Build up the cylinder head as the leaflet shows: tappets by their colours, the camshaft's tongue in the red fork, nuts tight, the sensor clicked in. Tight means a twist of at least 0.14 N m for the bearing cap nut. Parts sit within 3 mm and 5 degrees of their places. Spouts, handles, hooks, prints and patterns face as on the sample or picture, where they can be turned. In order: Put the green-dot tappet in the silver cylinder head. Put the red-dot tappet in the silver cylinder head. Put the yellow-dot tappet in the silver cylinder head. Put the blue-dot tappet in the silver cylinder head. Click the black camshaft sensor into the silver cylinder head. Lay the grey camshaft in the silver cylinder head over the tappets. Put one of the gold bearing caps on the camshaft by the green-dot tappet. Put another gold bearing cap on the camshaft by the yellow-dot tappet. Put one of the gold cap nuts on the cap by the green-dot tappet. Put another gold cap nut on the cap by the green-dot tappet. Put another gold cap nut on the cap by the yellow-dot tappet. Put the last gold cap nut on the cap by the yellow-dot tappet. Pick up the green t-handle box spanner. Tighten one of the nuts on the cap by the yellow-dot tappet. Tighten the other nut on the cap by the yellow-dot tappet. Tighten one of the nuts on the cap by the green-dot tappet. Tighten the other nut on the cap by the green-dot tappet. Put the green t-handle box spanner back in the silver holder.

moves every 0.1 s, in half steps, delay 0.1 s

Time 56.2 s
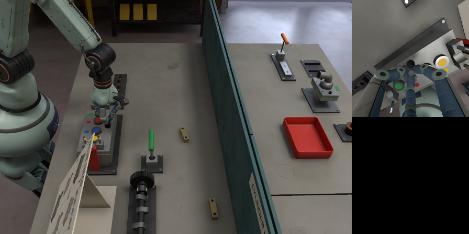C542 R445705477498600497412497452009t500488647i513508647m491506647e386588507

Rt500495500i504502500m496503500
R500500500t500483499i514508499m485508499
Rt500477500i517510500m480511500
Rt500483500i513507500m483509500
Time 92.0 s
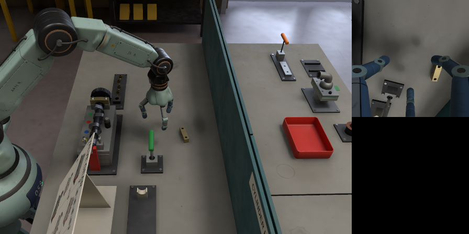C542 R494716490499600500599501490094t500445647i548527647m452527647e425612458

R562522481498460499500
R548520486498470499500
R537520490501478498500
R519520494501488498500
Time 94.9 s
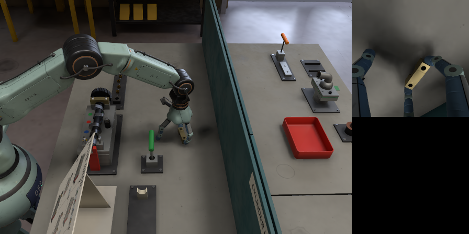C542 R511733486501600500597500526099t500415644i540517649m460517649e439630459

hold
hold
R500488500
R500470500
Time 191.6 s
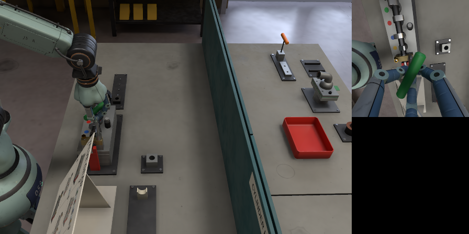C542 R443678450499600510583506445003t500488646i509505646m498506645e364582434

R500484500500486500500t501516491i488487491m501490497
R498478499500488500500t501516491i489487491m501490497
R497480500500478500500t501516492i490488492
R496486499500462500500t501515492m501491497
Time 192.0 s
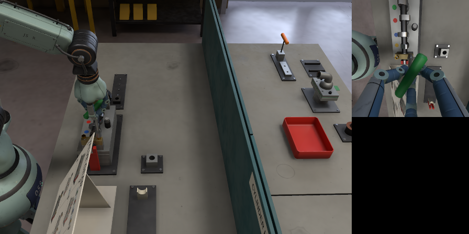C542 R443675449498600509589506456003t500488647i509505646m496505645e364582434

R494490501502442501500t501515492
R493490500502426501500t501515492m504494497
R490492500502412501500t501515492i490488493m504495497
R489492502502402501500t501515492i491488493
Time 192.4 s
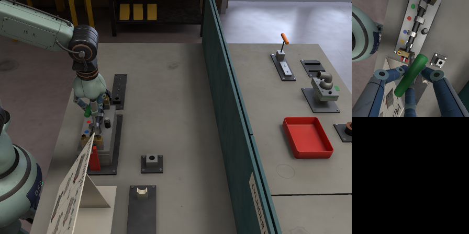C542 R441672449494599508600507495004t500487647i509505646m494502646e364582434

R488494503500398500500t501515492
R488496503500396500500
R486496502502396501500
R485496504500396503500
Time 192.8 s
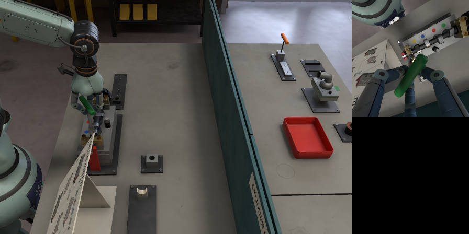C542 R439671450490599502575507566004t500487647i509505646m494503646e364582433

R485498504500398500500
R485500504500398500500t501515492i490488492m504496497
R482500501502396501500
R482500501502398501500
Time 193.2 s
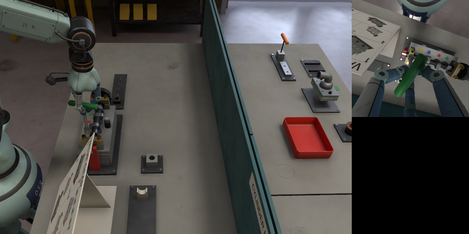C542 R435671450491599494507507600004t500487647i509506646m494503646e362582432

R483500500500400500500
R484502501500408500500
R487504500500424500500
R490504500500440500500
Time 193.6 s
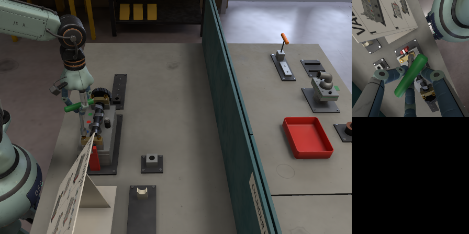C542 R432671450497599490438506578004t500487647i509506646m494503646e356582429

R493508500500458500500
R496510499502478501500t501515492m505497497
hold
R500502500500498500500
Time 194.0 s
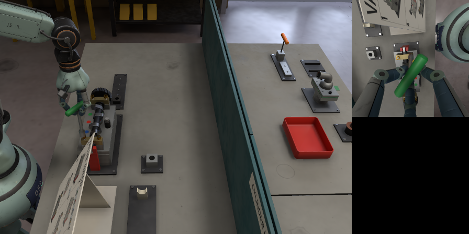C542 R430673450501599490415506553004t500488647i509506646m494503646e353583428

hold
hold
R499502504501498498500
R500506507502496497500
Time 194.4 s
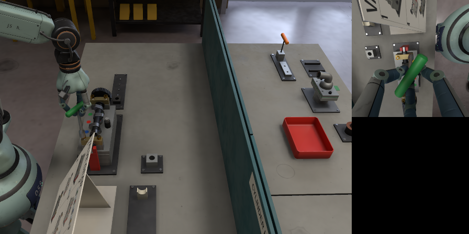C542 R430673450501599490415506552004t500488647i509506646m494503646e353583428

R499508504
R499508502501506498500
R502506501500546500500
R503504500500590500500
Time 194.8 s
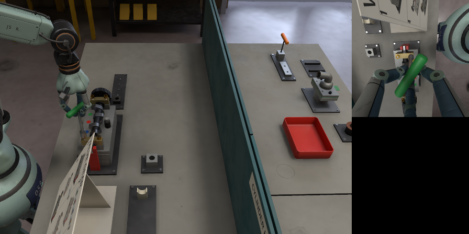C542 R430675451502600491415507552004t500488647i509506646m494503646e353583427

R506506499500610500500
R505504496500612500500
R504502495500614500500
R502500494500616500500
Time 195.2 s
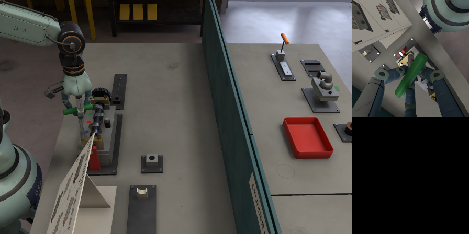C542 R431676451495600492473507596004t500488647i509506646m494503646e357582430

R502500497500616500500
R501500496500612500500
R499500494500612500500
R498500496500612500500
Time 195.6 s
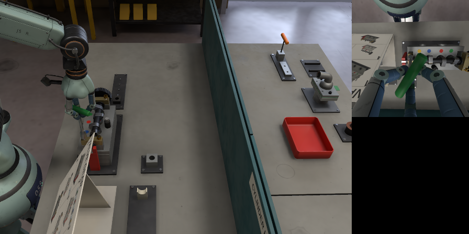C542 R431676450491600498556507583004t500488647i509506646m494503646e359582431

R498500496500614500500
R498500496500612500500
R495500496500612500500
R494500498500614500500
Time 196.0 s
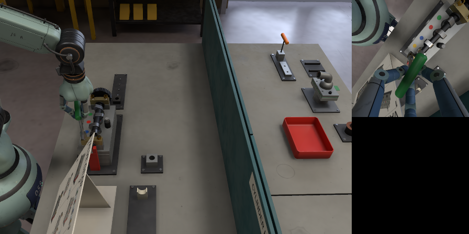C542 R431676449493600506599507513004t500488647i509506646m494503646e356582432

R496500499498614499500
R496500499500614500500
R494500501500612500500
R493500502500612500500
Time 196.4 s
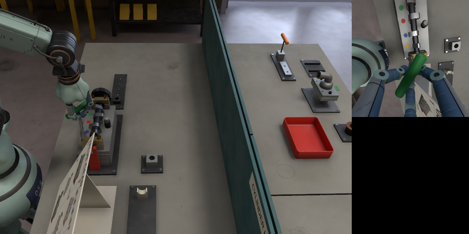C542 R430676449500600509574506433004t500488647i509506646m494503646e350583432

R495498504500614500500
R498498503500614500500
R499500504500612500500
R499500504500614500500
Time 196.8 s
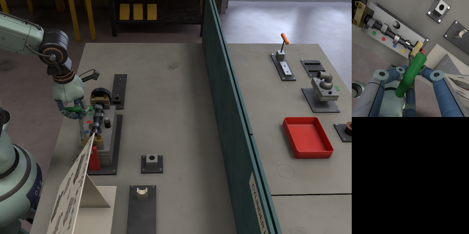C542 R429676449507600506499507400004t500488647i509506646m494504646e346583429

R499498504500612500500
R501498506500604500500
R502490504500566500500
R499482502500516500500
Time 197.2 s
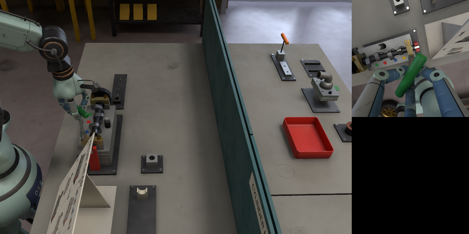C542 R429676450509600499425506434004t500488647i509506646m494504646e346584427

R498484499500456500500
R498494496500406500500
R500500493500386500500
R502500494500386500500t501515492i491487492m505497498
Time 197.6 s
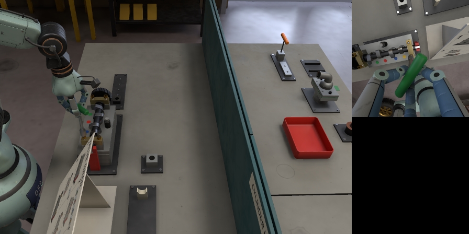C542 R429674450509600502445506417004t500488647i509506646m494504646e344584427

R504498495500384500500
R504498495500382500500
R502500497500382500500
R504500498500382500500
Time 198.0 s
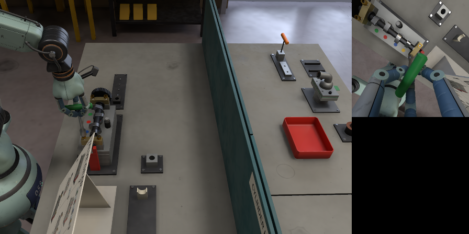C542 R429674449505600508528506404004t500488647i509506646m494504646e346583430

R506500499500384500500
R507500500500382500500
R506500502500384500500
R503500502499382502500
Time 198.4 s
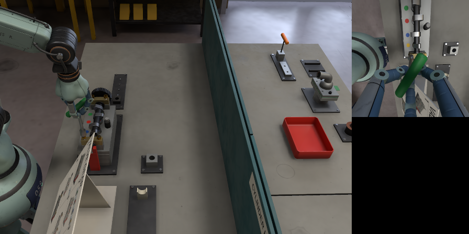C542 R430674449497600509592506460004t500488647i509506646m494504646e351583432

R503498502499384502500
R505500504502382501500
R502500504502384501500
R501500506500382500500
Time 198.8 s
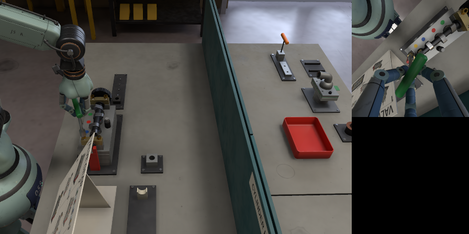C542 R431674449491600503589507546004t500488647i509506646m494504646e357582432

R501498506500384500500
R499498504500384500500
R496500505500384500500
R496500505500384500500
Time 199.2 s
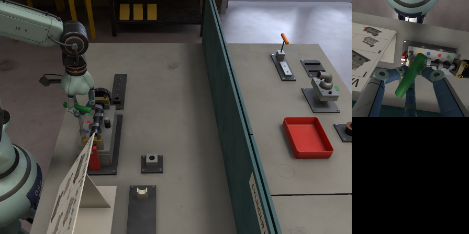C542 R431674450492600495520507598004t500488647i509506646m494504646e358582431

R495498504500384500500
R496498502500384500500
R494498501500382500500
R494500501500392500500
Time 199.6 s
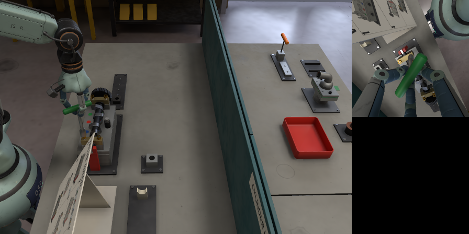C542 R430674451499600491437507578004t500488647i509506646m494504646e355582428

R497498500500432500500
R500498500499476502500
R500500500
R500500500
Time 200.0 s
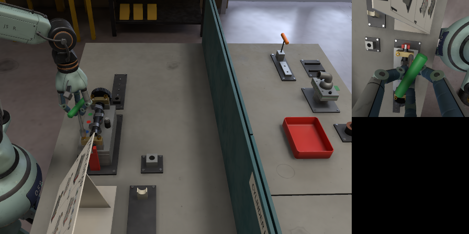C542 R430674451504600491407507536004t500488647i509506646m494504646e352583427

R500500500
R498506499500502500500
R498512499500512500500
R502512501501552498500
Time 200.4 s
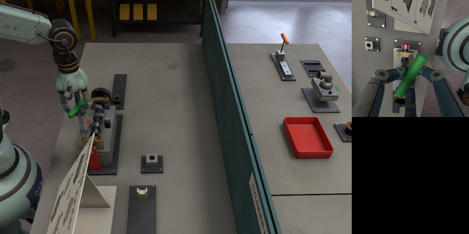C542 R430674451504600491407507536004t500488647i509506646m494504646e352583427

R504506501501594498500
R506504499500612500500
R505504496500614500500
R502502497500614500500
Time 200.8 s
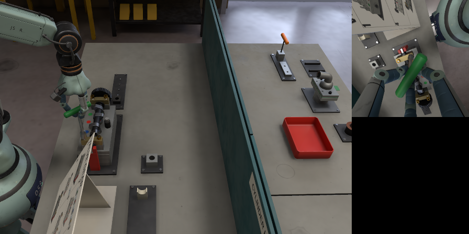C542 R430676451498600491443507582004t500488647i509506646m495504646e356582429

R502500497500614500500
R501500496500616500500
R502500494500618500500
R501500496500616500500
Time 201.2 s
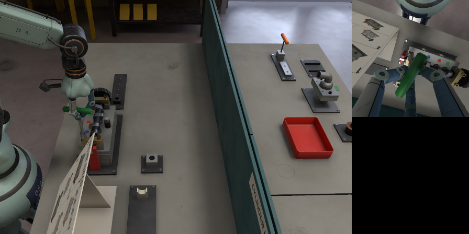C542 R431677450492600495527507596004t500488647i509506646m495504646e358582431

R499500494500616500500
R498500496500614500500
R497500498500614500500
R495500496500616500500
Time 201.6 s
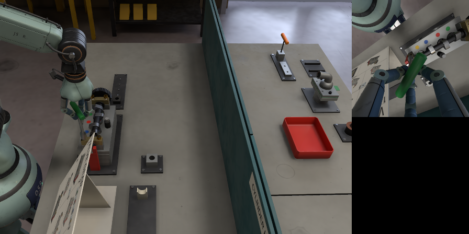C542 R431677449491600503591507542004t500488647i509506646m495504646e357582432

R495500496500616500500
R496500499500616500500
R496500499500616500500
R494498501500614500500
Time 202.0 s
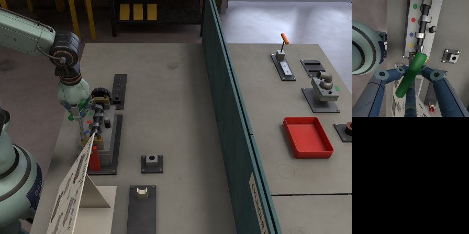C542 R430677449497600509590507456004t500488647i509506646m495504646e352582432

R493500502500614500500
R496500502498616499500
R498498503500618500500
R496498505500616500500
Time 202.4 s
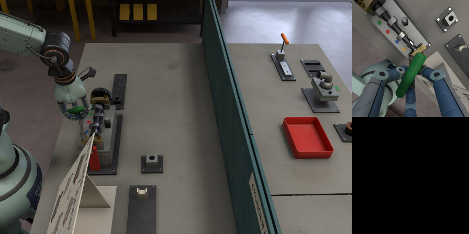C542 R429677449505600508525506403004t500488647i510506646m495504646e347583430

R498500506500616500500
R499500504500616500500
R499498504500608500500
R500488503500568500500
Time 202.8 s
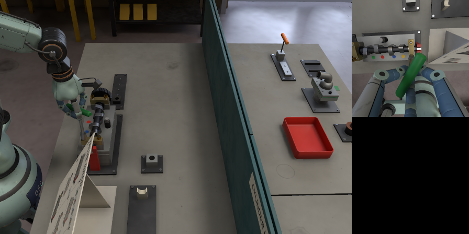C542 R429677450509600501441507420004t500488647i510506646m495504646e345584427

R502482501500516500500
R500486497500454500500
R498494496500408500500
R501498496500388500500
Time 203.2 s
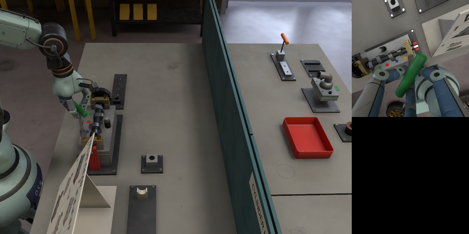C542 R429674450509600500430506429004t500488647i509506646m495504646e345584427

R502500494500384500500
R504500495500382500500
R502500497500382500500
R502500497500382500500
